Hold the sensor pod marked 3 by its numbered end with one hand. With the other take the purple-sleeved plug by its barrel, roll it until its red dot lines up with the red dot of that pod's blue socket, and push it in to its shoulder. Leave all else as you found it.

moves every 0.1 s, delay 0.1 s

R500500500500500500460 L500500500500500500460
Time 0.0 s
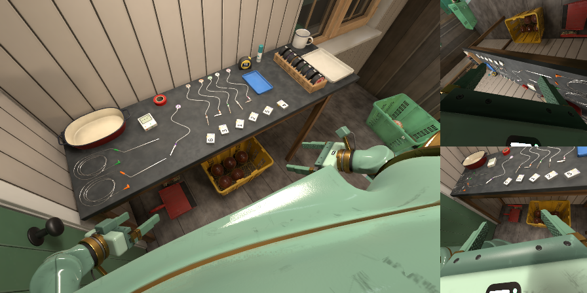C558 R563644332432559543561514578110e608586241 L444650285540563566410542514110e451607183

R499499501500500500460 L498495511501495496460
R497497502499501499460 L496486529504489490460
R494493506498501498472 L502482542505494491460
R491490509497502497500 L514482548506507497469
R488486513496503496500 L523480548506516501500
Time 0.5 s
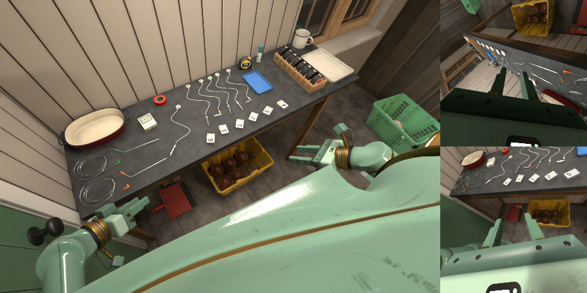C558 R561642334433561543563514577046e609585242 L445645299541555572414550511028e451609190

R484483515495504495500 L527476546506520502500e481505549
R480480517494505494500 L529470542507521503500e482502550
R478477520493505494500 L530465538508522504500e482498549
R478475521493506494500 L528461533509522506500e482494547
R478475521493506493500 L527458530511522507500e484491547
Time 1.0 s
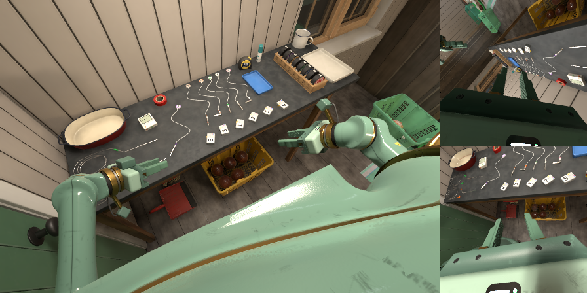C558 R552633342442571541569515571046e612585253 L458632320561550561421543544028e442611216

R477475521493506493500 L525457525514525511500e484488546
R478475521493506493500 L523459520518529517500
R478475521492505493500 L519462516523533522500
R478475520492505493500 L514466513527536526500
R478475520493505493500 L508469513528537528500e486473543
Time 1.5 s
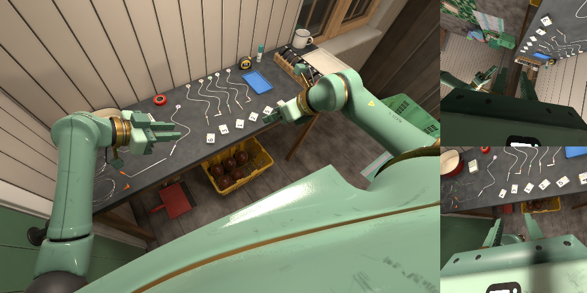C558 R539618354458584536579514559046e611584279 L472608333573555540453499588028e432603240

R477475520493505493500e484483556 L504470514527537528500e489469543
R477474520493505494500e482476556 L501470515525538528500e491464544
R478473520493506494500e479473552 L496471517523538528500e493459543
R478473520493506493500e474474548 L491473518520537526500e496456539
R477473520493505493500e469474544 L488476517516535525500e499455535
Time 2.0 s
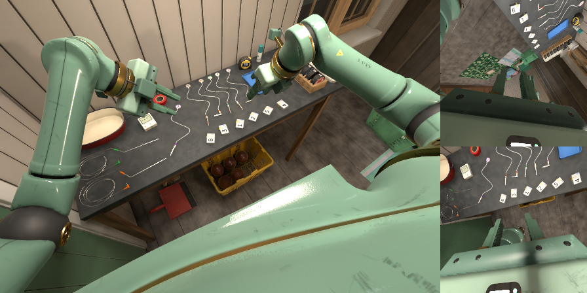C558 R527605365473592528587511548046e602573309 L472593341560577523533451581028e426586263

R477473520493505494500e467472540 L483480515513535525500e501456530
R477473520494505494500e466470536 L479483512510535525500e503459525
R477473520494505494500e465468532 L475487508507534524500e503463520
R478474519494505494500e464466528 L473490505504534522500
R480476517494504494500e467467522 L472492503502533520500e499467512
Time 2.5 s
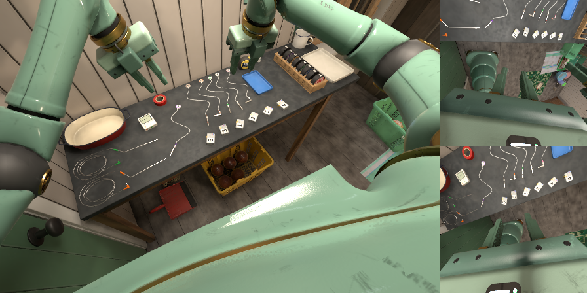C558 R515592376487598517592505538046e584558329 L462584348531595509590468529028e427563278

R483478514495504495500e470470517 L473494501501531518500e495470508
R486482511497504496500e475475512 L474496499500527516500e494478505
R489486509497503497500e480478508 L479498497499523513500e496486502
R493490506498501498500 L484500496499516509500e495492501
R496493504499501498500 L490499497499510505500e495494500
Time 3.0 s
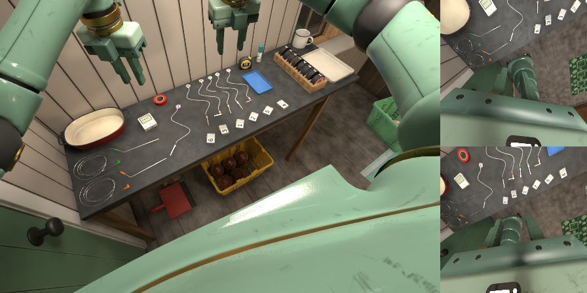C558 R508583383496600509595501531046e569543338 L449582348504600500598496479028e425550282

R498497502 L495499498500506503500e496496500
R499498500 L498499499
hold
hold
hold
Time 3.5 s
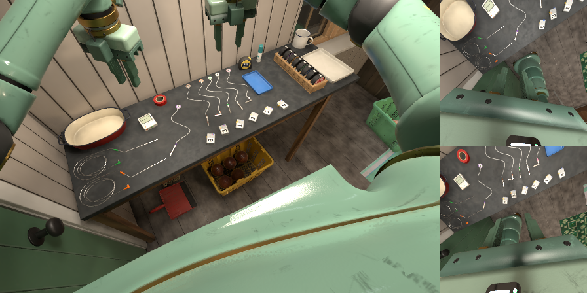C558 R507582383498600508595500531046e566541339 L447582348500600500596500472028e423549282

hold
R500500500 L500500500
R500502500 L500502500
R500506499e501502500 L501505500e497502501
R500510499e502505501 L501510499e495504501
R500513500e502510501 L499513499e495509501
R500515500e502513501 L499515500e496512501
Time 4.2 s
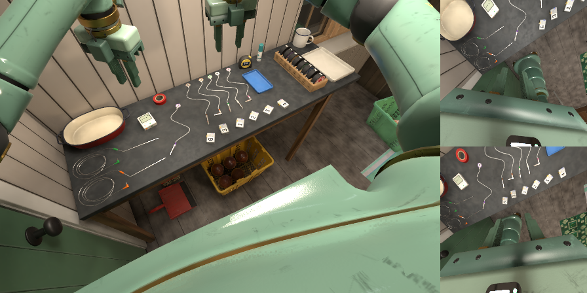C558 R507582383498600508595500531046e567540339 L447583348500600500596500472028e423547282

R500520499e502517501 L500521500e496516501
R500523500e502519501 L501524500e496518501
R501524500e502520501 L500524499e496519501
R501520500e502517501 L499519499e496517501
R500517499e501516501 L500517499e496516502
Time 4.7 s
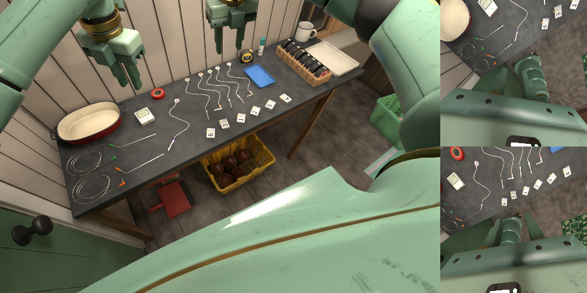C558 R507583382498600508595500531046e568539338 L447584347500600500596500472028e421546282

R500520499e501518502 L501520499e497517502
R500518499e501518502 L500518500e497516502
R500518500e501518502 L500518500e497516502
R500518500e501517502 L500518499e497517502
R500517499e501516502 L500517499e497516502
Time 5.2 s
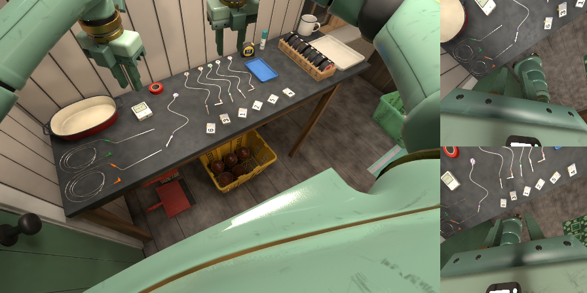C558 R508584381498600508595500531046e569538338 L448585346500600500596500472028e419545281

R500516499e501516502 L500516500e497515502
R500516500e501517502 L500516500e497515502
R500518500e501517502 L500518499e496516502
R500517500e501516502 L500517499e496516502
R500516499e501516502 L500515499e497515503
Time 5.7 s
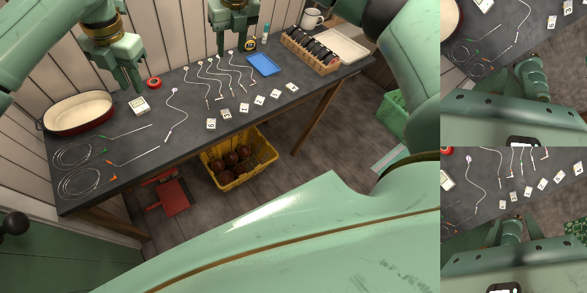C558 R508584380498600508595500531046e570538337 L448585344500600500596500472028e418545280

R500515499e501515502 L500515500e497514503
R500517499e501516503 L500517500e496515503
R500518500e501519503 L500519499e495517503
R500519500e501520503 L500520499e495518503
R500519499e502519503 L500519500e496517503
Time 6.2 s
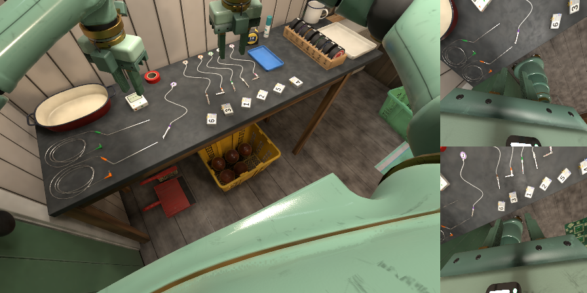C558 R509584378498600508595500531046e572537337 L449585342500600500596500472028e417544279

R501518499e502518503 L500517500e496516503
R501517499e502517503 L500517499e495516503
R500518500e501517503 L500518499e495516503
R500517500e501517503 L500517500e495516503
R500518499e501518504 L500518500499500500500e495516504
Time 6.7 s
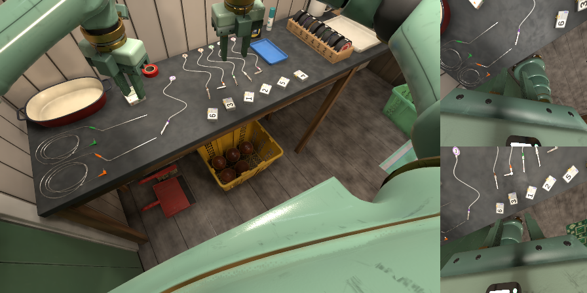C558 R510584376498600508595500531046e574537336 L451585340500600500596500472028e415543278

R500520499499500500500e501521504 L500520499e494518504
R500521500e501522504 L500520499500500500500e493519504
R500519500e502520504 L500519500e493518503
R500520499e502520504 L500520499e493517504
R500521499e502521504 L500521499e493517504
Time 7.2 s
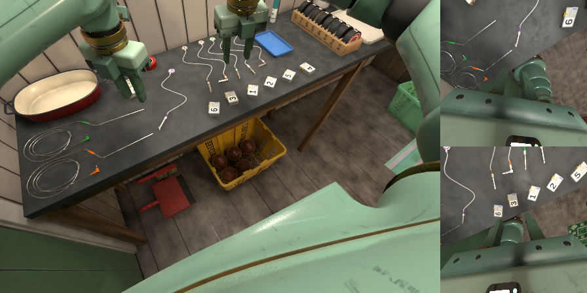C558 R512583372498600508595500531046e577537334 L452584337500600500596500472028e414541276

R500520499e502521504 L500520500e493517504
R500519500e503520504 L501519500e493516504
R501519499e503521504 L501520499e493516505
R501519499e503521505 L500519499e492515505
R500517500e502520505 L500517499e492513505
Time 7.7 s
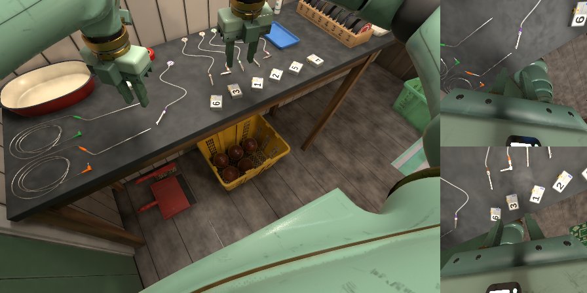C558 R514583368498600508595500531046e580536333 L454584332500600500596500472028e412538275

R500514500e502517505 L500513499e493510505
R500509499501500500500e502512503 L500509499e495506503
R500505499e502507502 L500505499e497501501
Le498497500
hold
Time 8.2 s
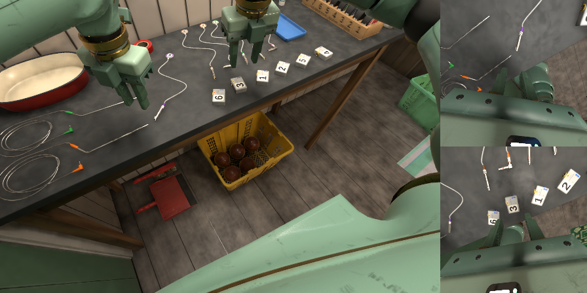C558 R516580364497600509595500531046e583535331 L456581329500600500596500472028e410534273

R500500499
hold
hold
R500505500 L502504503
R500510500 L503509507501501500500
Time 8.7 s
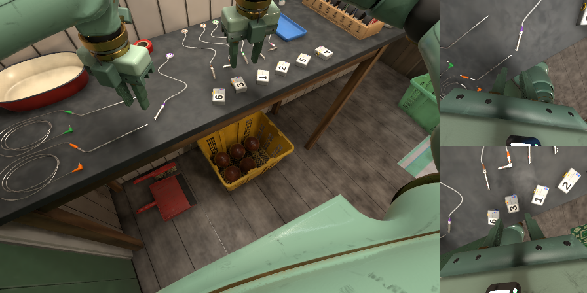C558 R516580364498600509595500531046e583535331 L456581329500600499596500472028e410533273

R500515500 L504515512
R500518499500501500500 L505518515500501500500
R500520499 L505520516500502500500
R500521499500501501500 L506520517
R499521499 L506520517501502500500
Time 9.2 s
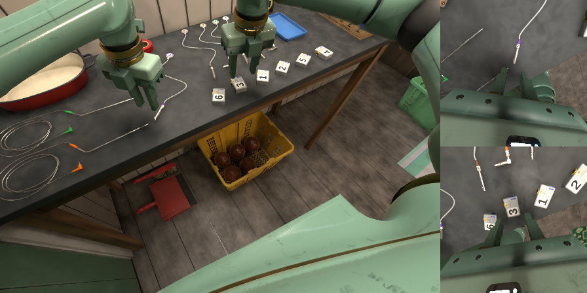C558 R516590364498600508595500530046e583539331 L458590336500600499595499470028e417538276

R500520500 L506520516
R500520500 L505521513
R499519500 L503523509501501500500
R499515500 L501519504
R500511500 L500514501
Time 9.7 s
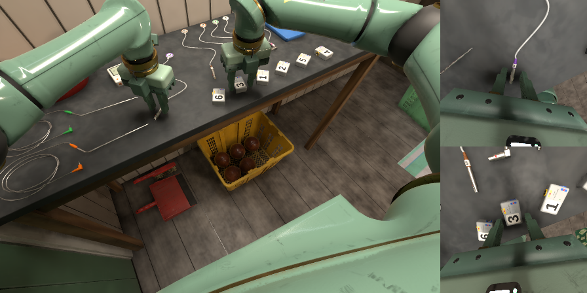C558 R515601364497600508596500529046e583545330 L461602343500600500595500468028e427545279

hold
hold
hold
R500500500 L501502500
R500500500500500500460 L501500500500500501472
R500500500500500500460
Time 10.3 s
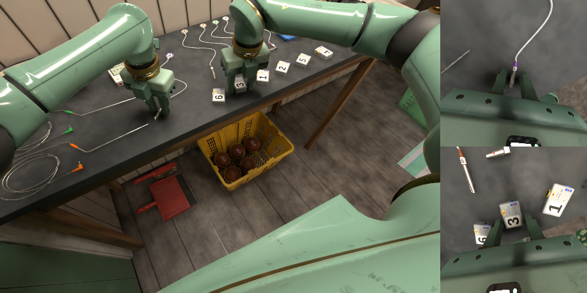C558 R515603365497600508596500529046e583546330 L461603343500600500595500468028e427547279

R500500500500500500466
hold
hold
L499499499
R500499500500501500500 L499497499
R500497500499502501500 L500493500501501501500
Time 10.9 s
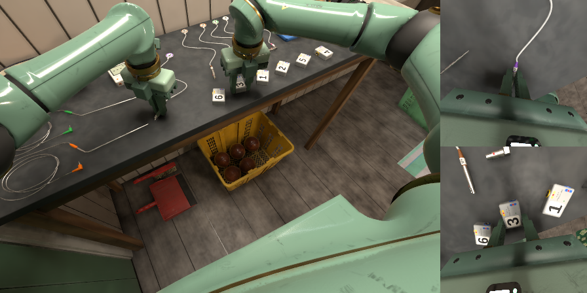C558 R515603365497600509596500529034e582546330 L461603343500600500595501468008e427547279

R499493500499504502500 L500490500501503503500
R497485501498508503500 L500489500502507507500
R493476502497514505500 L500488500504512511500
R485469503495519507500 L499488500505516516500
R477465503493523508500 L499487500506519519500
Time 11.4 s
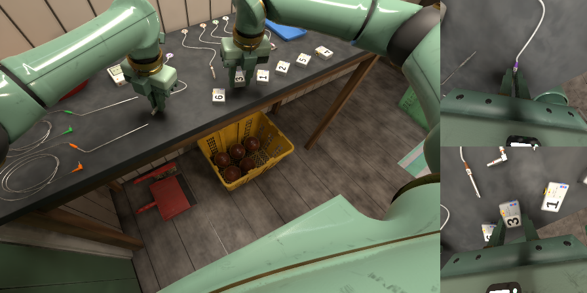C558 R514598365494600506598504520034e582545330 L461599343492600503592508461008e428543279

R471465503492525509500 L499486501507521521500
R466467504491525509500 L500485501507521521500
R463469503489524508500 L502484501507521521500
R461472501488524508500 L503484502507521521500
R460475499487524508500 L506484503507521522500
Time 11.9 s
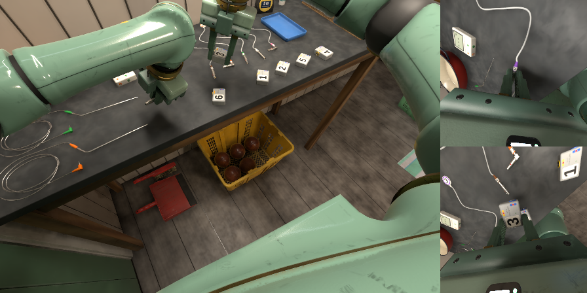C558 R498579367478598496593519470034e570541334 L460591344460588526558547433008e430539280

R460477498486523507500 L509484504507521522500
R459479495485523506500 L513484506507521521500
R458481492484522506500 L516484508507521521500
R458484489483521505500 L519487512507521521500
R458485487482521504500 L519490515507521521500
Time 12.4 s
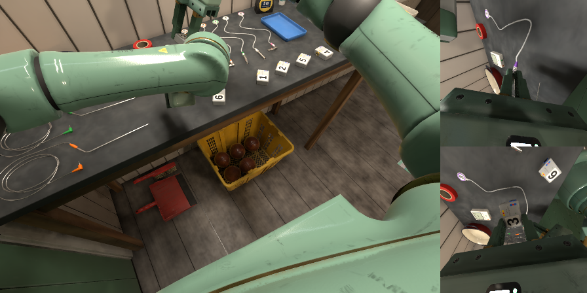C558 R476567366462591482569515429034e553540335 L466583347445563556506569428008e434535281

R459488485482519503500 L513492519507520520500
R462491483482517503500 L506493520507519519500
R467494484484514502500 L497495516505517516500
R475498486487511502500 L492496509504514512500
R487502490491508501500 L492496503503509508500
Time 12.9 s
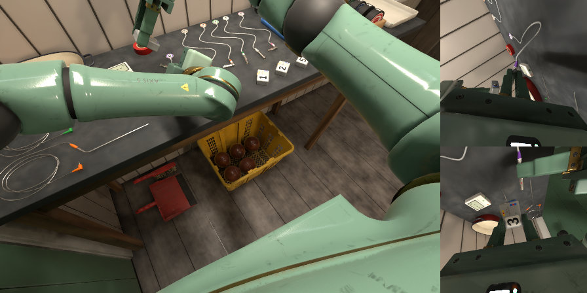C558 R455562358449580468541490410034e536541332 L471579356452536580457570443008e437535282

R497505495495505501500 L495497500502505505500
R502503498 L498498500
R501501499499500500500
L499499500500500500500
R500499499 L500499499
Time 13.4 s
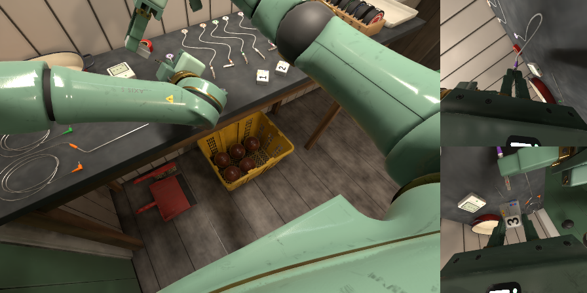C558 R452563355445576465534482408034e535544332 L469578357457529585446567449008e433533281

L500499499
hold
hold
R501499499 L500498499
hold
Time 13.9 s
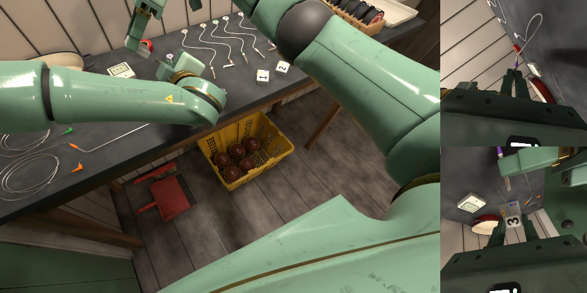C558 R452563355446576465534482408034e535544332 L468578357457529585446567450008e433533281

hold
hold
L500498499501501501500
L500496499502502502500
L498495499502502501500
L497495499
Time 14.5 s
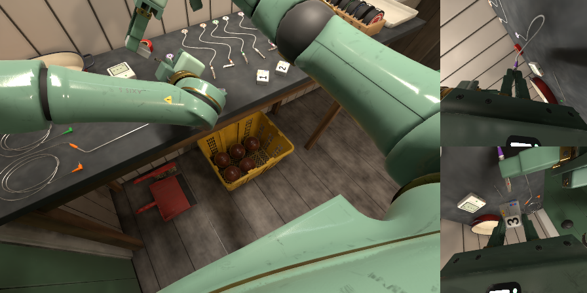C558 R452563355446576465534482408034e535544332 L468577357458528586444567451008e432532281

L496496499
L497496499
hold
hold
hold
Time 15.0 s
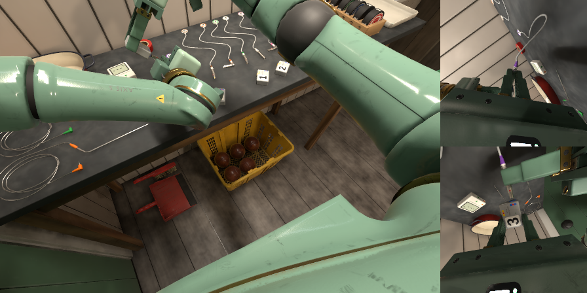C558 R452563355446576465534482408034e535544332 L467575357459527587444567452008e430531281

L500499499
L499498498499500500500
L498498498
L498498499e498495499
L497496499e498494499
L497495499
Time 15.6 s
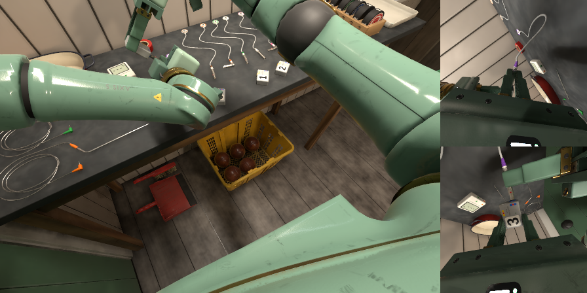C558 R452563355446576465534482408034e535544332 L466575357459528587444567452008e429530280

hold
hold
hold
L498497499
L497496499
L496495499
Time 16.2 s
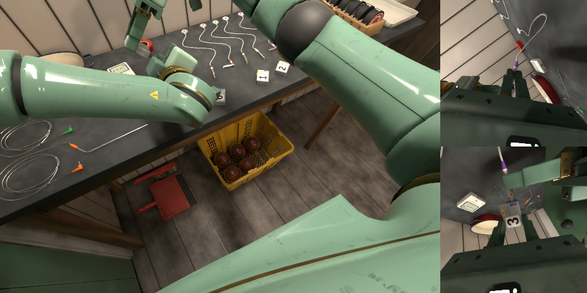C558 R452563355445576464534481408034e535544332 L465574357459528587444567452008e429529280

L495495499500498500500
L495495499497495500500
L495495500495493500500
L495494500504501501500
L495494500513510503500
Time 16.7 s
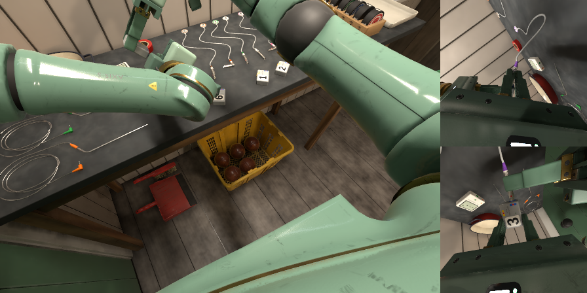C558 R452562355445576464535481408034e535544332 L465573356457532584446565447008e429528280

L494494499508506502500
L495494499498496500500
L496494500496494500500
hold
hold
